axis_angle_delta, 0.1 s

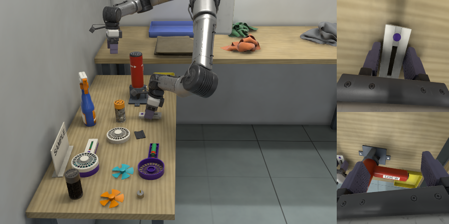R 504 51 243, 6 11 -99, 39 -92 -8, 94. L 278 315 25, 31 2 -95, 8 -100 0, 43. Base. Camera 33 1632 830, 10 -85 -51, -99 -11 -1

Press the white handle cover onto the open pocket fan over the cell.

right position: 0.0 0.0 0.0
left position: 0.0 0.0 0.0; gripper: 0.1
base: 0.0 0.0 0.0
